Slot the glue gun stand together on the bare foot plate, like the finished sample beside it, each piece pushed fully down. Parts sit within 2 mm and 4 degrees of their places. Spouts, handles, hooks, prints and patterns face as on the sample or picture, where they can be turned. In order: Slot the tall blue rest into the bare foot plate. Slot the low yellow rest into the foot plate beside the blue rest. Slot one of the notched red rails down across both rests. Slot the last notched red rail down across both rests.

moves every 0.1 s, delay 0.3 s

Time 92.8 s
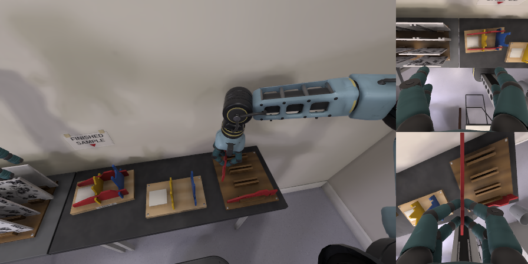C548 R523612325500600501599500484000t519493630i519508630m481508630r481493630e593537301 L382576297500600500599500515112t519566631i519434631m481434631r481566631e371545225 E490548

R485493493500477500500e486495506
R484494494500477501500e485495506
R484494494500477501500
R484494494500476501500
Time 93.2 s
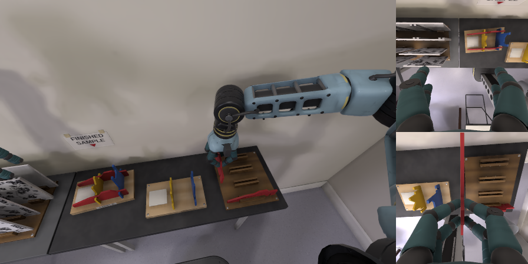C548 R518610323500600501599500514000t519493630i519508630m481508630r481493630e590536304 L382576297500600500599500515112t519566631i519434631m481434631r481566631e371545225 E490548

R484494495500476500500
R483495496500476500500
R483495496500477500500
R482496496500476501500
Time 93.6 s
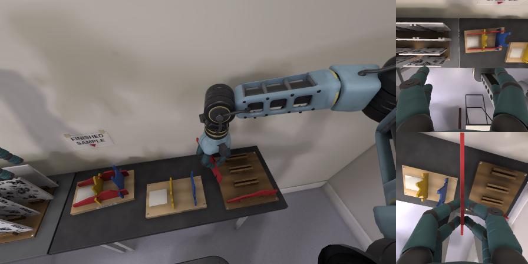C548 R511608321500600500591500541000t519493630i519508630m481508630r481493630e585535306 L382576297500600500599500515112t519566631i519434631m481434631r481566631e372545225 E490548

R483496497500476501500
R483496498500476500500
R483497498500477500500
R482498499500477500500
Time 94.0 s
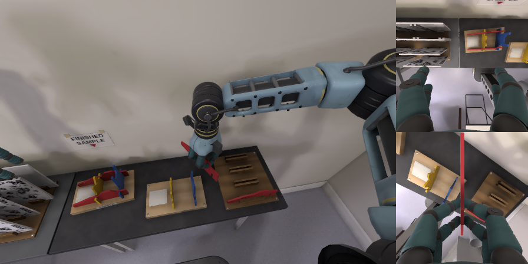C548 R505606320500600500575500566000t519493630i519508630m481508630r481493630e579535308 L382576297500600500599500515112t519566631i519434631m481434631r481566631e372545225 E490548

R482499500500477501500
R482500500500476501500
R483501501500476501500
R483503501501476500500t500525485r500536471e481502503
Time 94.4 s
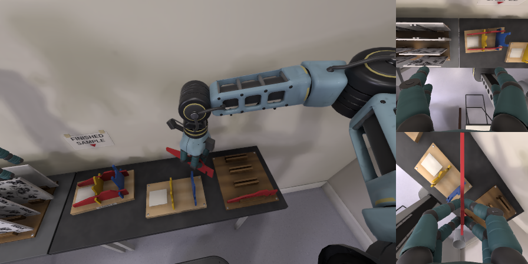C548 R498605320500600500553500585000t519493630i519508630m481508630r481493630e573536310 L382576297500600500599500515112t519566631i519434631m481434631r481566631e372545225 E490548

R484505502501476500500e480503503
R485507502500477500500e483503502
R487511502500477501500e485507502
R489516502500477501500e487510502
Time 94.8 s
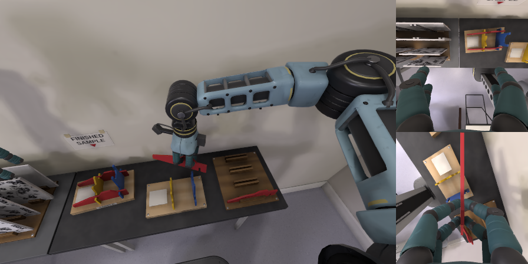C548 R492606321500600500526500597000t519493630i519508630m481508630r481493630e567537311 L382576297500600500599500515112t519566631i519434631m481434631r481566631e372545225 E490548

R492528501501481501500e488516503
R495539500500486500500
R498543500
R500539500
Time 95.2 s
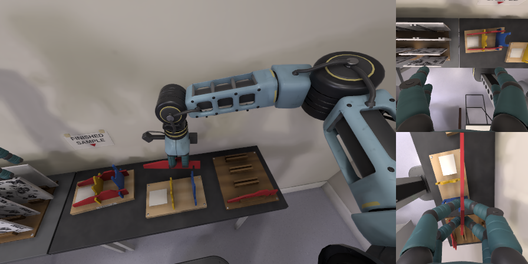C548 R487609322500600500498500600000t519493630i519508630m481508630r481493630e561538312 L382576297500600500599500515112t519566631i519434631m481434631r481566631e372545225 E490548

R501529499501499501500
R502520498
R501511498
hold
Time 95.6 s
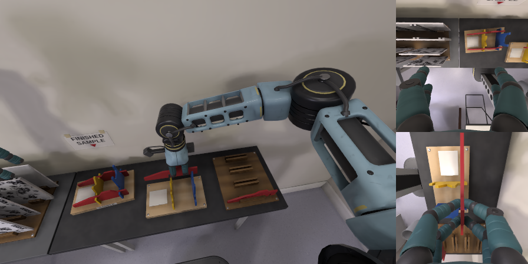C548 R485624322501600499485501599000t519493630i519508630m481508630r481493630e558546313 L382577297500600500599500515112t519566631i519434631m481434631r481566631e372545224 E490548

hold
hold
R501501500502500500500
R502504500503499500500
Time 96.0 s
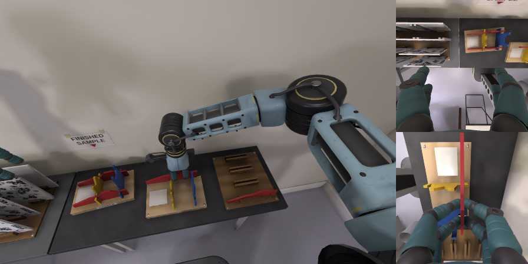C548 R485629322500600500485500599000t519493630i519508630m481508630r481493630e557549313 L382576297500600500599500515112t519566631i519434631m481434631r481566631e372545225 E490548

R502505500503499500500
R501505499
R501505499
R501505499
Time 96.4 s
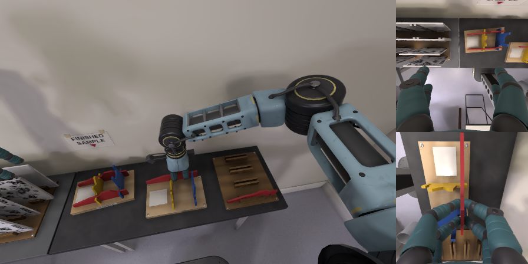C548 R485630322500600502484498599000t519493630i519508630m481508630r481493630e557549313 L382576297500600500599500515112t519566631i519434631m481434631r481566631e372545225 E490548

R501507499
R501510499
R501513499
R502516500
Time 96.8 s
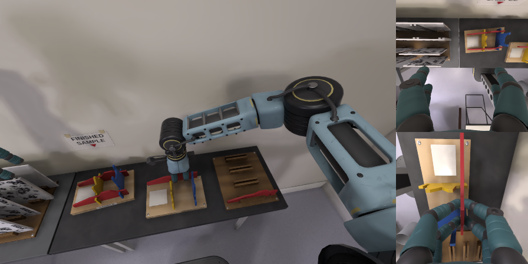C548 R485632322500600503484497599000t519493630i519508630m481508630r481493630e557550313 L382576297500600500599500515112t519566631i519434631m481434631r481566631e372545225 E490548

R502517500
R502518500
R502517499
R502517500t500524486r500536470
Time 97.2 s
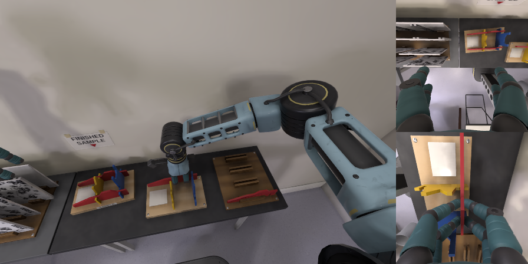C548 R485636322500600503484497599000t519493630i519508630m481508630r481493630e556552313 L382577297500600500599500515112t519566631i519434631m481434631r481566631e372545225 E490548

R502517500
R502516500
R502516499t500526483r500535473
hold
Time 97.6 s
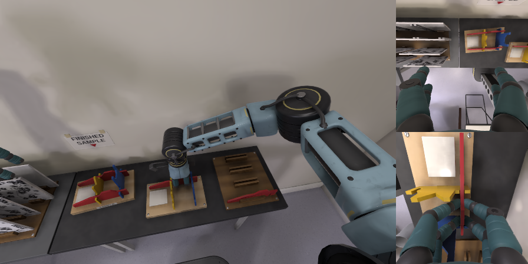C548 R485641323500600503484497599000t519493630i519508630m481508630r481493630e555555313 L382577297500600500599500515112t519566631i519434631m481434631r481566631e372545225 E490548

R502515500
hold
hold
R502511500t500520488i500470480m500470480r500528481
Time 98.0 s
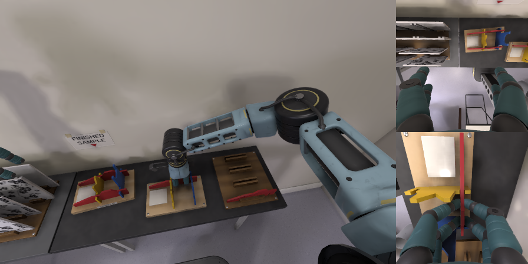C547 R485642324499600504484496599000t519493630i519508630m481508630r481493629e554556315 L382577297500600500599500515112t519566631i519434631m481434631r481566631e371545226 E490548

R502507500t500507497i500489495m500489495r500510495
R502504500t500499500i500501500m500501500r500499500
R502501500t500497500i500503500m500503500r500497500
R502496500t500496500i500505500m500505500r500496500
R502488499t500493500i500506500m500507500r500493500
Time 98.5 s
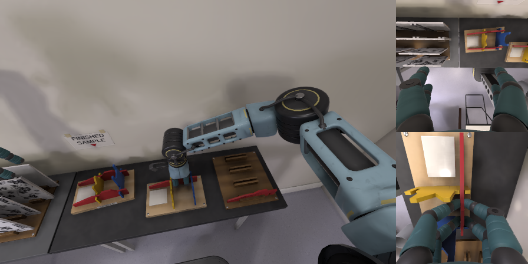C547 R485642323500600503484497599000t519492630i519509630m481508630r481492629e554555314 L382577297500600500599500515112t519566631i519434631m481434631r481566631e372545226 E490548

R502475499t500493501r500493501
R502464498t500496501m500504501r500496501
R503452499i500502501
R508446498
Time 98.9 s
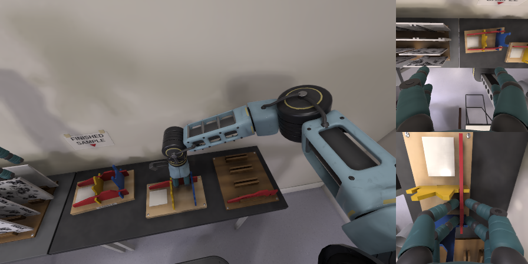C548 R485639322500600503484497599012t519486630i519514630m481514630r481486630e555554313 L382576297500600500599500515112t519566631i519434631m481434631r481566631e372545224 E490548

R525454496
R544469493e544478494
R558486490499500499500
R564497489
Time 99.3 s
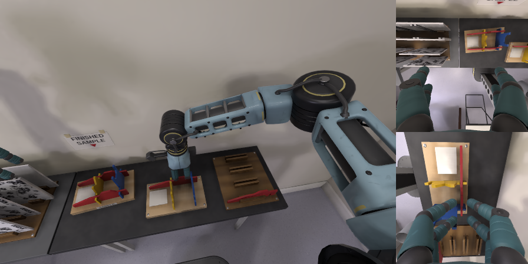C548 R487623322500600503484496599017t519483631i519517631m481517631r481483631e559547313 L382576297500600500599500515112t519566631i519434631m481434631r481566631e372545225 E490548

R566504489498501499500
R566508489
R566511488
R565513488
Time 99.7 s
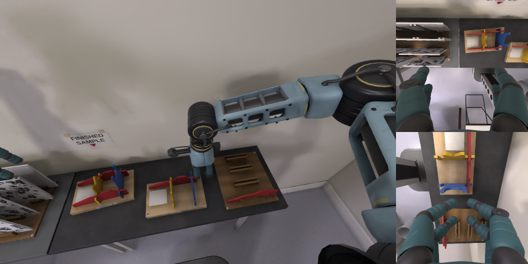C548 R506617319500600503484497599017t519484631i519517631m481517631r481483631e576540310 L382576297500600500599500515112t519566631i519434631m481434631r481566631e372545225 E490548

R565514489499500500500e554507460
R564516489498500500500e549511456
R563520489e547513451
R561524489
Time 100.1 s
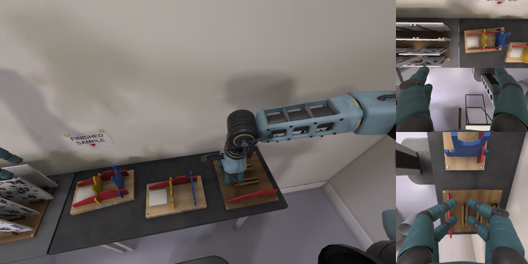C548 R528621315500600502485498599017t519484631i519517631m481517631r481483631e597543300 L382576297500600500599500515112t519566631i519434631m481434631r481566631e371545225 E490548

R554529490
R544533491
R529533494
R515530497e501511496
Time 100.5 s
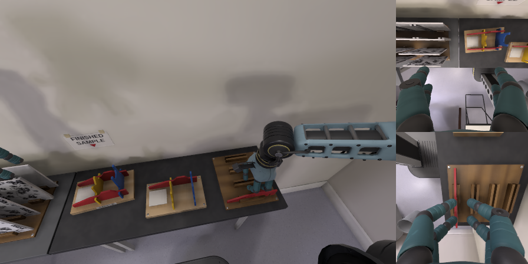C548 R549628311499600501484499599017t519484631i519517631m481517631r481483631e614547282 L382576297500600500599500515112t519566631i519434631m481434631r481566631e371545225 E490548

R505524499e497510503
R501517499500500499500
R501509499
R501504499
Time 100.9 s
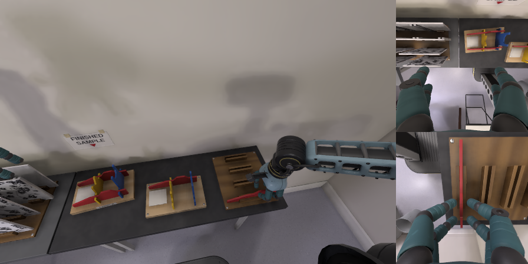C548 R558639309499600500485500599017t519484631i519517631m481517631r481483631e619551274 L382576297500600500599500515112t519566631i519434631m481434631r481566631e371545225 E490548

hold
R500500499
hold
Rt500505500i500494500m500494500r500504500
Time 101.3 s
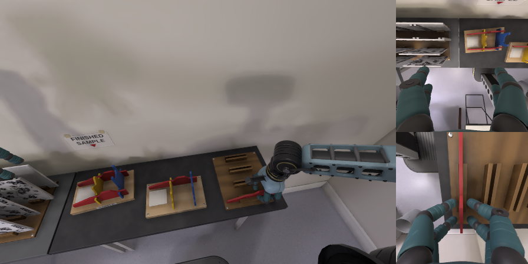C548 R559643309500600500485500599017t519484631i519517631m481517631r481483631e618554275 L382576297500600500599500515112t519566631i519434631m481434631r481566631e371545225 E490548

R500501499500501500500
Ri500494500m500494500
R500501499t500505500i500494499m500494499r500504500
Ri500494500m500494500r500504501
Rt500505500i500495500m500495500r500504500
Rt500499500i500501500m500501500r500504500
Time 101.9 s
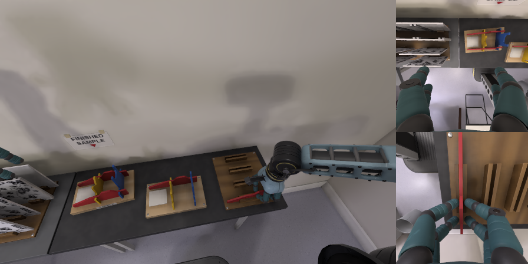C548 R559643309500600500485500599007t519488631i519512631m481512631r481487631e618554275 L382576297500600500599500515112t519566631i519434631m481434631r481566631e371545225 E490548

R500495499t500506497i500491495m500491495r500508496
R500489499t500517491i500475485m500475485r500523487
R500479499t500526484i500463473m500463473r500535475
R499471498t500527483i500461470m500461470r500537472
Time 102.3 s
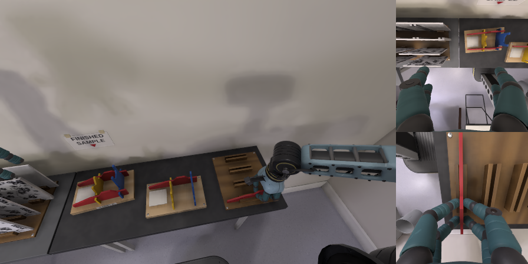C548 R559643309500600500485500599003t519490632i519509632m481509632r481489631e618554275 L382576297500600500599500515112t519566631i519434631m481434631r481566631e371545225 E490548

R491462498i500462470m500462470
R480456497
R467455496
R456458494
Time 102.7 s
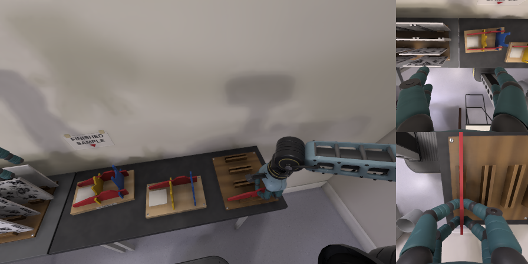C548 R558637309500600500485500599000t519492630i519507631m481507630r481491630e619553273 L382576297500600500599500515112t519566631i519434631m481434631r481566631e371545225 E490548

R448463494
R444468493e464482548
R441472493e456480549
R440475492e450481546
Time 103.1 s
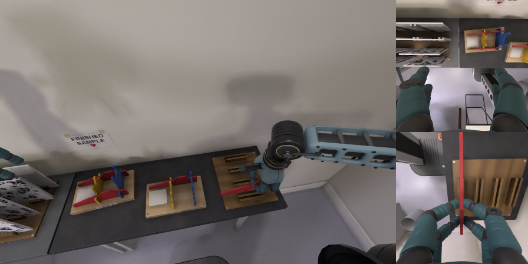C548 R548622308500600500486500599000t519492630i519507630m481507630r481492630e616550278 L382576297500600500599500515112t519566631i519434631m481434631r481566631e371545225 E490548

R439478492e445483542
R438481492e441487537
R436486492e438490532
R436493492e436493526
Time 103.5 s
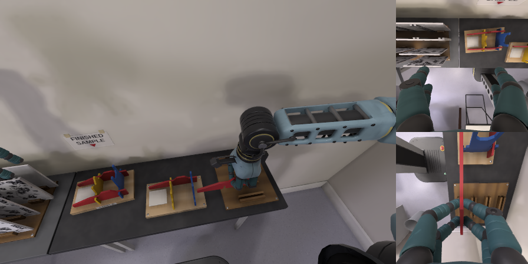C548 R528611307501600500485500599000t519492630i519507630m481507630r481492630e602543295 L382576297500600500599500515112t519566631i519434631m481434631r481566631e371545225 E490548

R438506492
R443519493
R456535494500500502500
R471546495
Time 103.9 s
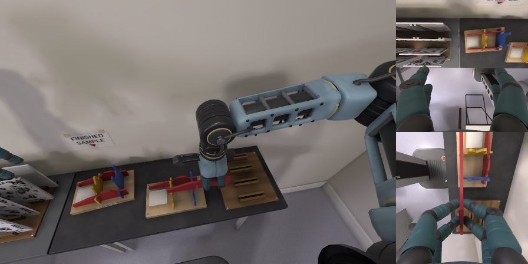C548 R506606305501600500485500599000t519492630i519507630m481507630r481492630e581539308 L382576297500600500599500515112t519566631i519434631m481434631r481566631e372545225 E490548

R486546497
R496540498
R500529499
R501520499
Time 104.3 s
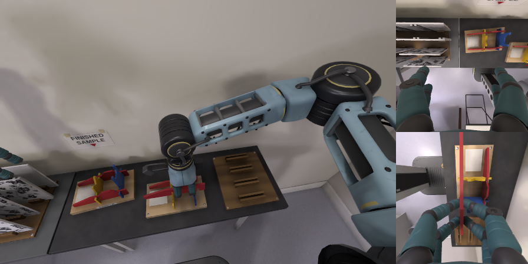C548 R490616303501600500485501599000t519492630i519507630m481507630r481492630e563543313 L382576297500600500599500515112t519566631i519434631m481434631r481566631e372545225 E490548

R501511500
hold
hold
hold
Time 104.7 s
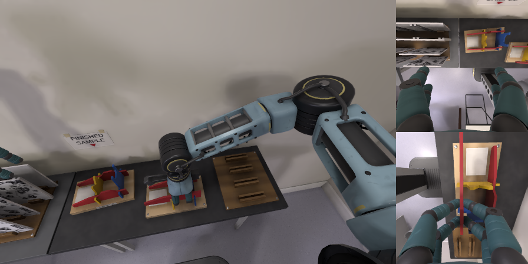C548 R488627303500600500485500599000t519492630i519507630m481507630r481492630e560549313 L382576297500600500599500515112t519566631i519434631m481434631r481566631e372545225 E490548

hold
R502502499501499500500
R502504499
R502505499501499500500
R501505500
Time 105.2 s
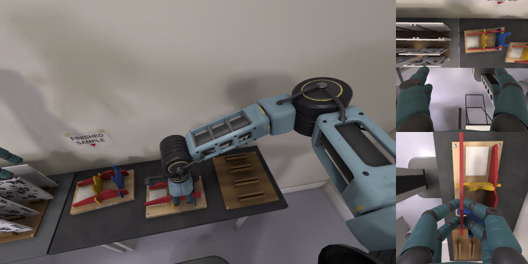C548 R488629303500600500485500599000t519492630i519507630m481507630r481492630e560550313 L382576297500600500599500515112t519566631i519434631m481434631r481566631e372545225 E490548

R501505500
R501505499
R502507499
R502510499
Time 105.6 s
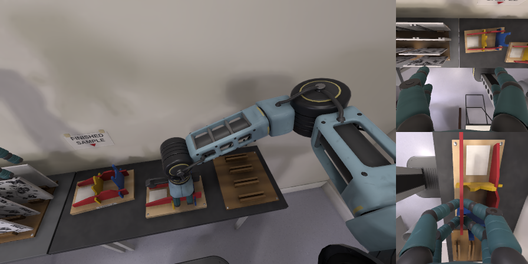C548 R488630303500600501484499599000t519492630i519507630m481507630r481492630e560551313 L382576297500600500599500515112t519566631i519434631m481434631r481566631e372545225 E490548

R502513499
R501516499
R501517499
R502517500
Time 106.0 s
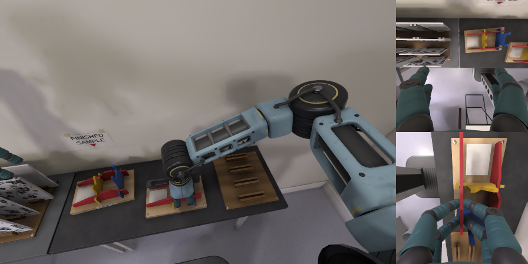C548 R488633303500600501484499599000t519492630i519507630m481507630r481492630e560552313 L382576297500600500599500515112t519566631i519434631m481434631r481566631e372545225 E490548

R502518499
R502519499
R502518499
R502515499t500525484r500537471
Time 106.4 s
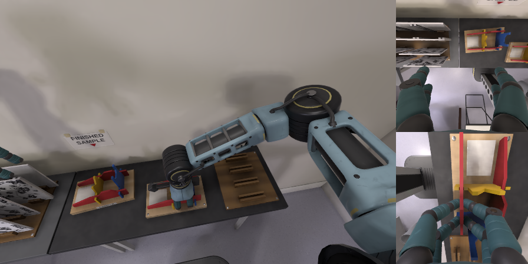C548 R488638303500600501484499599000t519492630i519507630m481507630r481492630e559555313 L382576297500600500599500515112t519566631i519434631m481434631r481566631e372545225 E490548

R502515499
R502515500
hold
hold
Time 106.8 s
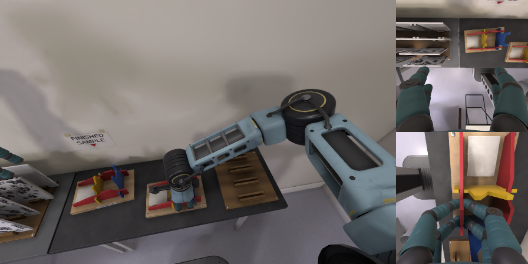C547 R488641304499600501484498599000t519492630i519507630m481507630r481492630e558557314 L382576297500600500599500515112t519566631i519434631m481434631r481566631e371545226 E490548

R502511500t500520489i500470480m500470480r500529481
R502507500t500507497i500489495m500489495r500511495
R502504500t500499500i500501500m500501500r500499500
R502501499t500497500i500503500m500503500r500497500
R502496499t500496500i500505500m500505500r500496500
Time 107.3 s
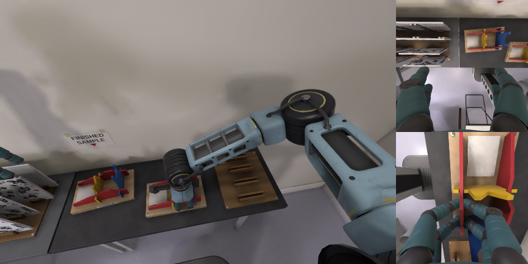C547 R488641304500600501484498599000t519492630i519507630m481507630r481491630e558557314 L382576297500600500599500515112t519566631i519434631m481434631r481566631e371545226 E490548

R502490499t500494500i500508500m500508500r500494500
R502479499t500494501r500494501
R501468499t500493501i500508501m500509501r500493501
R501457499t500488501i500513501m500514501r500488501
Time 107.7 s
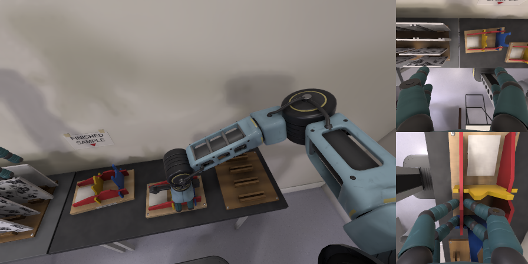C548 R489640303500600501484499599007t519488630i519511630m481511630r481487630e559556313 L382576297500600500599500515112t519566631i519434631m481434631r481566631e372545225 E490548

R502449499r500489500e509470500
R511447498r500492500e515469498
R521449497t500497500e524472496
R529458496
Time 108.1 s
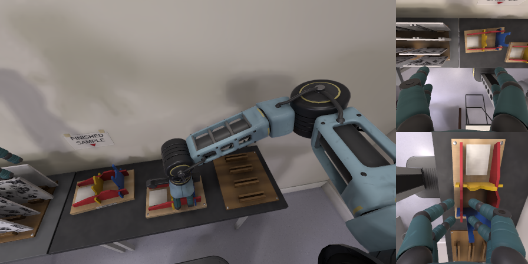C548 R489629303500600501484499599029t519477631i519522631m481522631r481478631e561551313 L382576297500600500599500515112t519566631i519434631m481434631r481566631e372545225 E490548

R531469496
R526481496
R519489497
R511495498
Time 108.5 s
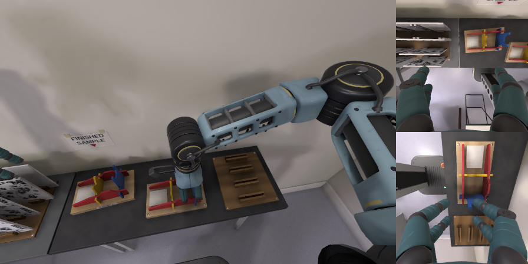C548 R495612302499600501484499599039t519472631i519527631m481528631r481472631e569542312 L382576297500600500599500515112t519566631i519434631m481434631r481566631e372545225 E490548

hold
hold
hold
hold
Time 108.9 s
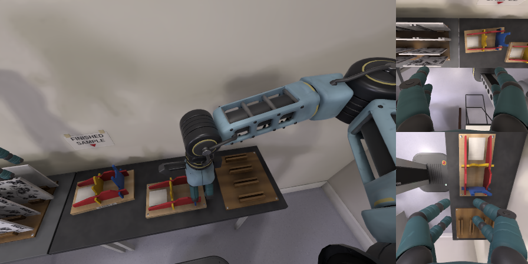C548 R501609301500600501484499599039t519472631i519527631m481528631r481472631e576539310 L382576297500600500599500515112t519566631i519434631m481434631r481566631e372545225 E490548

hold
hold
hold
hold
R502500499
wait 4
R501499500
hold
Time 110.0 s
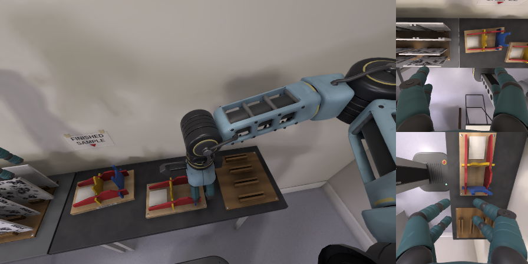C548 R502609301500600501484499599039t519472631i519527631m481528631r481472631e576539310 L382576297500600500599500515112t519566631i519434631m481434631r481566631e372545225 E490548

hold
R501500499
hold
hold
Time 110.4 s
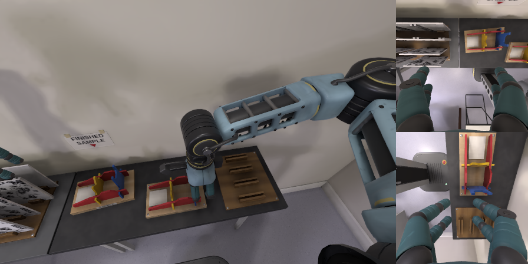C548 R502609301500600501484499599039t519472631i519527631m481528631r481472631e576539310 L382576297500600500599500515112t519566631i519434631m481434631r481566631e372545225 E490548

hold
hold
hold
hold
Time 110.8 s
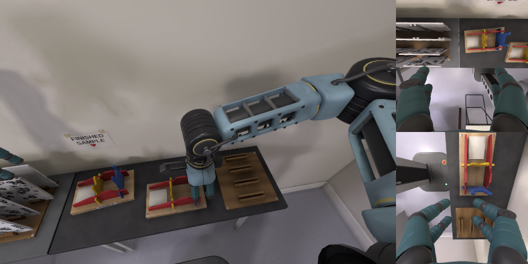C548 R502608301500600501484499599039t519472631i519527631m481528631r481472631e576539310 L382576297500600500599500515112t519566631i519434631m481434631r481566631e372545225 E490548

done
